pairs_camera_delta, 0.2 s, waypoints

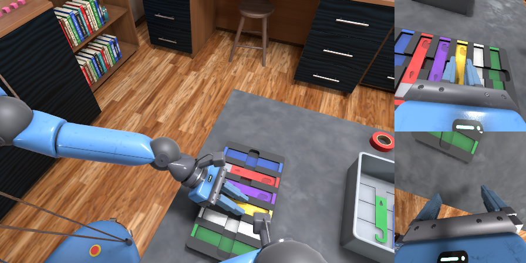R 94 278 403, 3 62 78, 98 -16 8, 94. L 102 176 609, 79 57 22, -36 73 -57, 23. Camera 616, -3 -62 -78

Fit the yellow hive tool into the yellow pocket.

R: position x=+1 y=+0 z=+0 | L: position x=+0 y=-1 z=-1 rotation rx=+0.1 ry=-0.1 rz=-0.2 grip=+10
